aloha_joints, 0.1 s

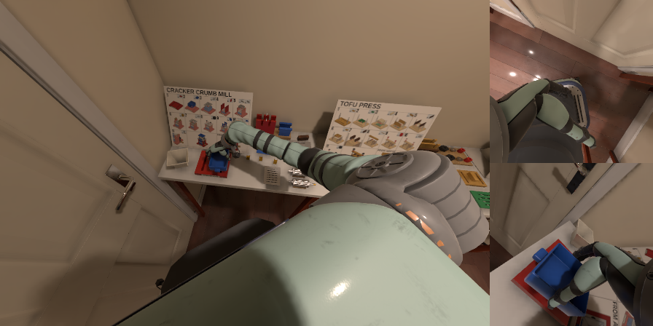R joints 30 27 -34 76 75 -65 -14, 488 -133 932, 0 0 -100, 56 83 0, 78, tips 12 -8 104, 18 83 106, 3 82 105. L joints -7 9 -22 32 91 -17 68, 161 205 618, 53 -68 -51, 27 -43 86, 81, tips 13 10 103, 18 -89 104, 3 -90 105. Torso joints 443. Base. Head -29 57. Camera 54 -33 1562, 47 -26 -84, -48 -88 0
[-0.125, 0.155, -0.379, 0.553, 1.588, -0.305, 1.193, 1.00, 0.013, 0.010, 0.103, 0.018, -0.089, 0.104, 0.003, -0.090, 0.105, 0.520, 0.477, -0.591, 1.333, 1.314, -1.135, -0.249, 0.96, 0.012, -0.008, 0.104, 0.018, 0.083, 0.106, 0.003, 0.082, 0.105, 0.443, 0.000, 0.000, 0.000, -0.499, 0.999]

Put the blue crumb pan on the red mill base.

[-0.125, 0.155, -0.379, 0.554, 1.588, -0.305, 1.193, 1.00, 0.013, 0.010, 0.103, 0.018, -0.089, 0.104, 0.003, -0.090, 0.105, 0.605, 0.399, -0.602, 1.188, 1.285, -1.098, -0.271, 0.77, 0.013, 0.006, 0.106, 0.018, 0.075, 0.107, 0.003, 0.077, 0.105, 0.443, 0.000, 0.000, 0.000, -0.499, 0.999]
